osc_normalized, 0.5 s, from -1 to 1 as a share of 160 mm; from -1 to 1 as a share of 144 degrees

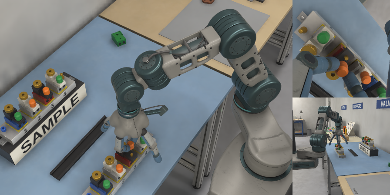R 410 220 127, 1 0 -100, -3 100 0, 16, tips 0 -17 156, 98 0 156, 0 18 157, -98 0 156. Base. Camera -19 742 1149, 37 -52 -77, -82 -57 0

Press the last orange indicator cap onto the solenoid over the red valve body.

[-0.033, 0.027, -0.055, 0.000, -0.002, -0.005, 0.99, 0.000, 0.000, 0.000, 0.000, 0.000, 0.000, 0.000, 0.000, 0.000, 0.000, 0.000, 0.000, 0.000, 0.000, 0.000]
